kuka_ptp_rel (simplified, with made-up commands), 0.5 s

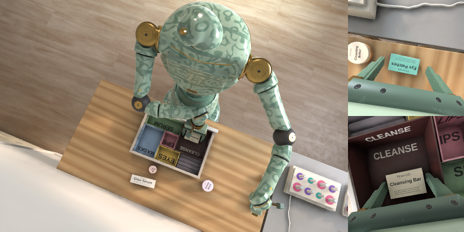R joints 65 -2 -92 102 79 -124 -37, 371 84 808, 35 1 -94, -1 -100 -1, 92. L joints 67 47 -55 64 83 -109 -51, 577 502 839, 3 33 -94, 99 -10 0, 100. Torso joints 285. Base. Camera 609 74 2094, -23 -9 -97, -35 94 -1

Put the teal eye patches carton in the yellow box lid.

R: PTP_REL {A1 12.45, A2 0.77, A3 4.99, A4 8.71, A5 22.10, A6 -11.97, A7 12.96}
L: PTP_REL {A1 -2.70, A2 -1.51, A3 -0.80, A4 -2.50, A5 -4.03, A6 5.74, A7 -1.92}
L: GRIP(78.4)
